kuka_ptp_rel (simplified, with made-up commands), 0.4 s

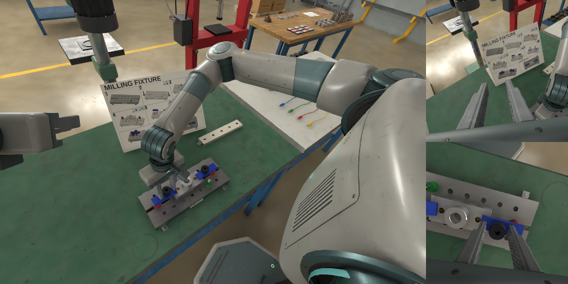R joints 80 12 -105 106 -105 77 -69, 479 33 958, 0 0 -100, 23 97 0, 42. L joints 73 58 -52 127 -98 64 18, 594 164 1316, 50 -61 -61, -77 -64 0, 35. Torso joints 875. Camera 220 255 1603, 29 -60 -75, -84 -54 10

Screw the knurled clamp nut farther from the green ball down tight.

R: PTP_REL {A1 2.81, A2 -0.86, A3 -3.43, A4 0.06, A5 1.61, A6 -3.65, A7 -43.77}
